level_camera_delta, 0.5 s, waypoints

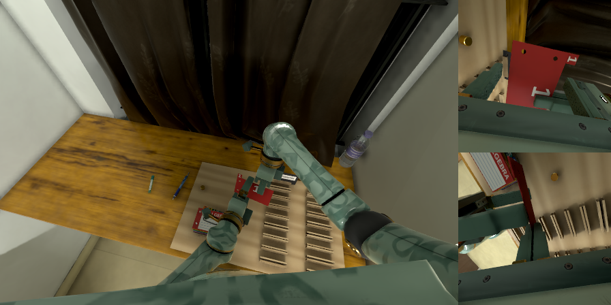R 105 609 302, -13 95 -28, 40 31 86, 1. L 61 626 305, 40 31 86, 14 -95 27, 96. Base. Camera 1541, 0 80 60, 100 0 0

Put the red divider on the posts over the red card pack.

R500500499500500500499 L501501501500499500476
